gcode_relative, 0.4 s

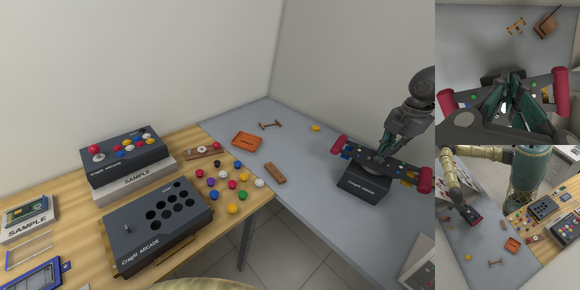R 761 -337 153, 8 -9 -99, -77 -64 -1, 6. Base. Camera 130 28 575, 71 26 -65, 34 -94 0

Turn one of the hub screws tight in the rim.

G91 G1 X-2.2 Y-1.9 Z0.9 A0.1 B0.0 C-8.4 S12.2
